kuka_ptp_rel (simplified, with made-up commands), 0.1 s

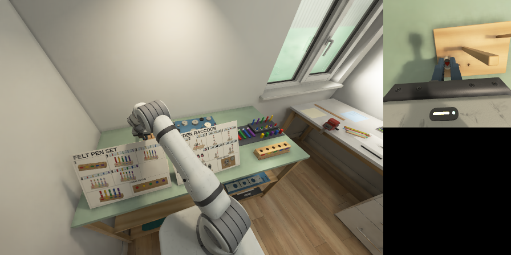R joints -23 57 73 -12 39 43, 722 254 52, 24 -4 -97, -19 -98 0, 12. Torso joints 538. Base. Camera 3 125 755, 70 -23 -68, -31 -95 0

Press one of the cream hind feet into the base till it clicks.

PTP_REL {A1 0.01, A2 -1.56, A3 -0.42, A4 0.52, A5 2.10, A6 -0.68}
